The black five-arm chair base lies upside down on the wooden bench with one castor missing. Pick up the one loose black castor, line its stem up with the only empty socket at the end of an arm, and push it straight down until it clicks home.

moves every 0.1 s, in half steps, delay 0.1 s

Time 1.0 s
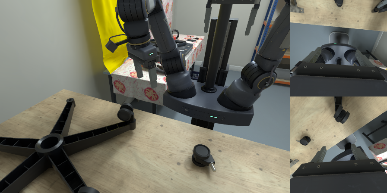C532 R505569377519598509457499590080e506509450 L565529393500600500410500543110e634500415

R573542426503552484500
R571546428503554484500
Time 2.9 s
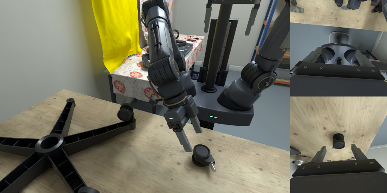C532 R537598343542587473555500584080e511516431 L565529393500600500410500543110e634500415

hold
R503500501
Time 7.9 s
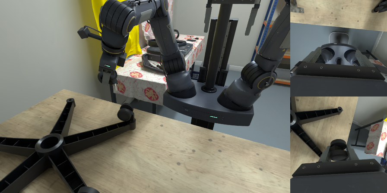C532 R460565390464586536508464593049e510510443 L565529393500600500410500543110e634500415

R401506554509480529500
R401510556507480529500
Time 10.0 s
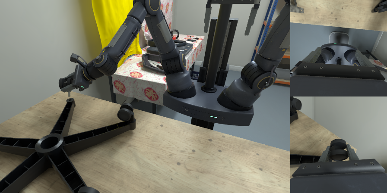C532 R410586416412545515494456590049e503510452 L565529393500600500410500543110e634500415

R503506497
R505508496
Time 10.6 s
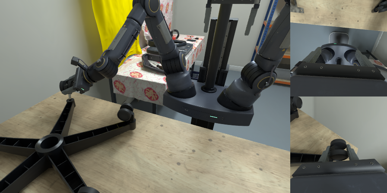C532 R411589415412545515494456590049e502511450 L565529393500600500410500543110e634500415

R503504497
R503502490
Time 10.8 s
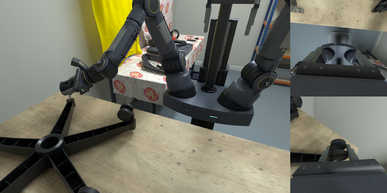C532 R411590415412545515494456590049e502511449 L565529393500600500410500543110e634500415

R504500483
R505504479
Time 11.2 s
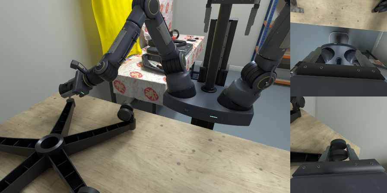C532 R411591410412545516494456590049e501513446 L565529393500600500410500543110e634500415

R503508484
R504510492
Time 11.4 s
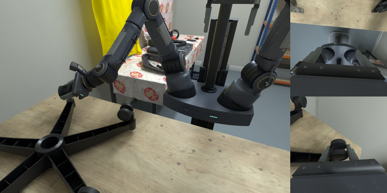C532 R411592408412545516494456590049e501514444 L565529393500600500410500543110e634500415

R503510497
R503506501
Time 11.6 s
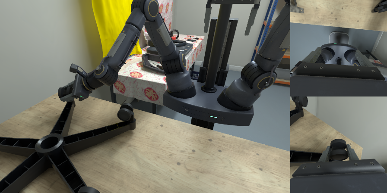C532 R411594408412545515494456590049e501514443 L565529393500600500410500543110e634500415

hold
hold
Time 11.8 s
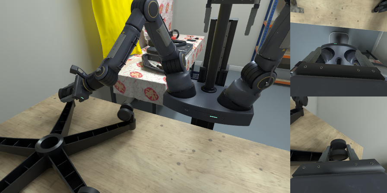C532 R411594408412545515494456590049e501514443 L565529393500600500410500543110e634500415

R503498501
hold
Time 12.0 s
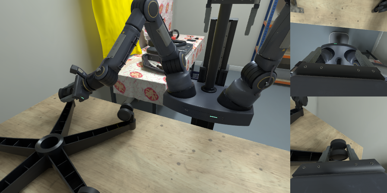C532 R411594408412545515494456590049e501514443 L565529393500600500410500543110e634500415

R502502499
R503506501
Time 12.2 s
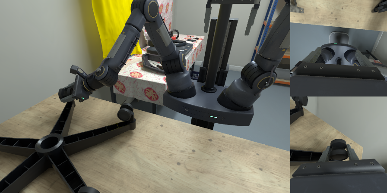C532 R411594408412545515494456590049e501515442 L565529393500600500410500543110e634500415

R501508504498500501500
R502510506496500500500
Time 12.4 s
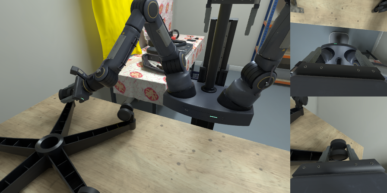C532 R411595408412545515494457590049e500515442 L565529393500600500410500543110e634500415

R502510506493500498500
R502512506493500498500
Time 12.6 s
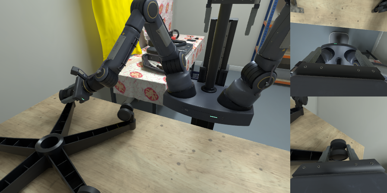C532 R411596408412546514493459591049e500515442 L565529393500600500410500543110e634500415

R500512506
R500510504496500500500
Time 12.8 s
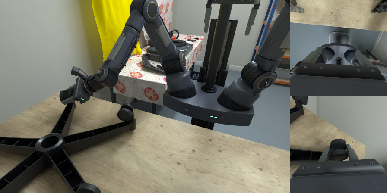C532 R411598409412546513493460592049e500515442 L565529393500600500410500543110e634500415

R501512504
R503512501
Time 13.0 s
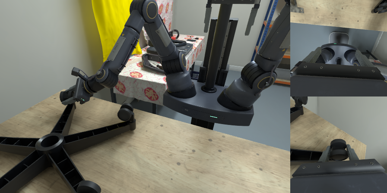C532 R411599409412546513493462592049e499515442 L565529393500600500410500543110e634500415

R503512501
R503516501
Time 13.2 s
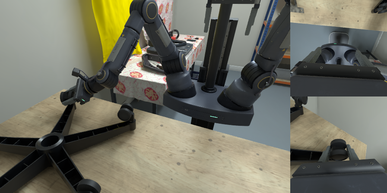C532 R411599409412546513493462592049e499516442 L565529393500600500410500543110e634500415

R503520501
R501524502
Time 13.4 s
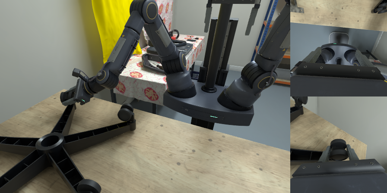C532 R411599409412546513493462592049e499516441 L565529393500600500410500543110e634500415

R501530502
R501534502
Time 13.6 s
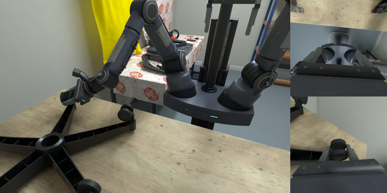C532 R411599409412545512494462592049e499516441 L565529393500600500410500543110e634500415

R503538501
R500500500497500499500
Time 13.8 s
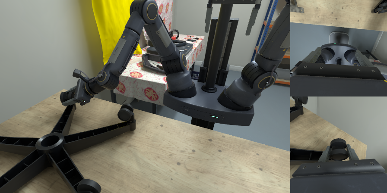C532 R411600409411544513494460592049e499517440 L565529393500600500410500543110e634500415

R502498499496502495500
hold
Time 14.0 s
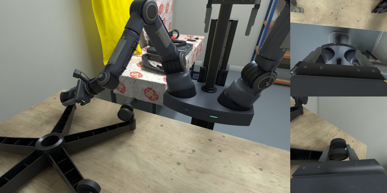C532 R411600409412545513493461592049e499516441 L565529393500600500410500543110e634500415

L503498503
hold
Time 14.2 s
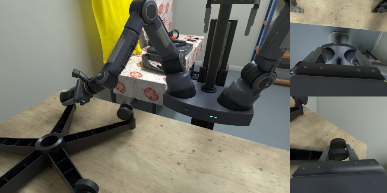C532 R411600409412546513493461592049e499516441 L565529393500600500410500543110e634500415

hold
R503492497500500500500
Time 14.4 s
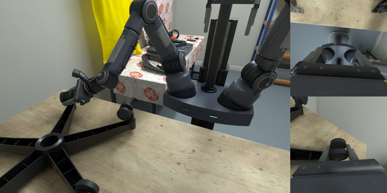C532 R411600409412546513493461592049e499516441 L565529393500600500410500543110e634500415

R504486494504500499500
R504482494506500500500
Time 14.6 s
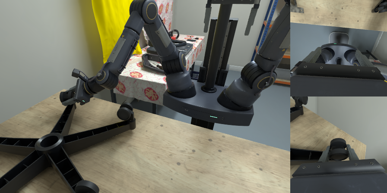C532 R411598409412545514494458591049e500516441 L565529393500600500410500543110e634500415

R504484494504500500500
R504486494504500499500
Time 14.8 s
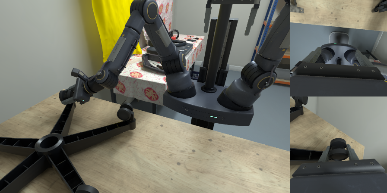C532 R411596408411544516494456589049e500516441 L565529393500600500410500543110e634500415

R502488495504500499500
hold
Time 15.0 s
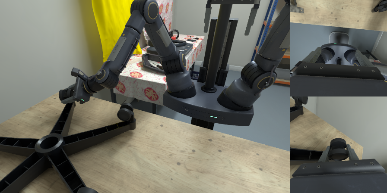C532 R411595408412544517494454589049e500516441 L565529393500600500410500543110e634500415

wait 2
R503500497499500498519
R503504497
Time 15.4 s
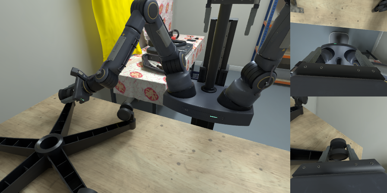C532 R411595408412543517494454589049e500516441 L565529393500600500410500543110e634500415

hold
hold
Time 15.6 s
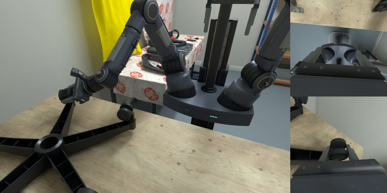C532 R411596408411543517494454588049e500516440 L565529393500600500410500543110e634500415

R509494496
R517488500
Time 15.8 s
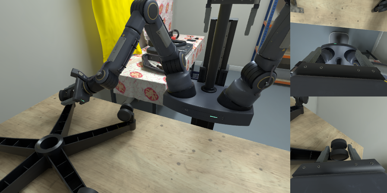C532 R411596407412544516493454589068e501516440 L565529393500600500410500543110e634500415

R532476494
R545464489
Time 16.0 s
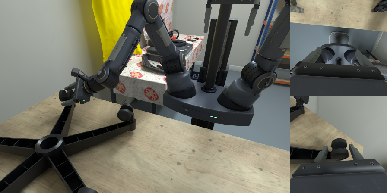C532 R413595407412544516494454589068e502514442 L565529393500600500410500543110e634500415

R555446486
R556434485
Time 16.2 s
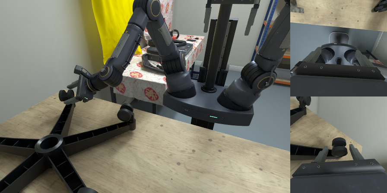C532 R419590405412544516493454589068e505511445 L565529393500600500410500543110e634500415

R551424487
R542424493
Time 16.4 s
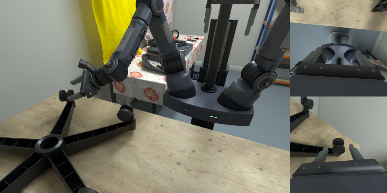C532 R425583403412544516493454589068e508508449 L565529393500600500410500543110e634500415

R526436497
R515454499
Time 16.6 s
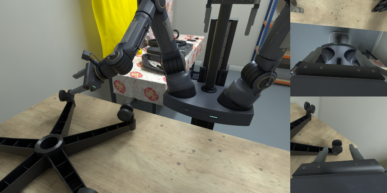C532 R428575403412544516493454589068e509507453 L565529393500600500410500543110e634500415

R504478500
R503492501
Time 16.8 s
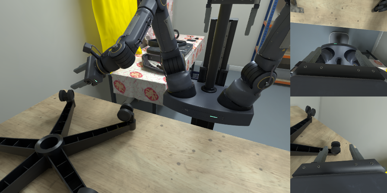C532 R429571402412545516493454589068e510506454 L565529393500600500410500543110e634500415

hold
hold
